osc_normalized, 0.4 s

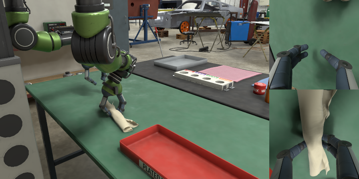R 309 -6 17, 0 0 -100, 97 -22 0, 26, tips 0 -19 142, 12 24 146, -12 23 146. L 406 231 94, 33 -7 -94, -92 20 -34, 32, tips 0 25 145, 12 -24 147, -12 -24 147. Base. Camera -230 -706 450, 65 68 -35, 72 -70 -2

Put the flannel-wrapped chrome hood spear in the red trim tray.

[0.000, 0.001, 0.100, -0.011, -0.006, 0.000, 0.83, 0.000, 0.000, 0.000, 0.000, 0.000, 0.000, 0.000, 0.000, 0.000, 0.000, 0.000, 0.000, 0.000, 0.000, 0.000, 0.49, 0.000, 0.000, 0.000, 0.000, 0.000, 0.000, 0.000, 0.000, 0.000, 0.000, 0.000, 0.000]
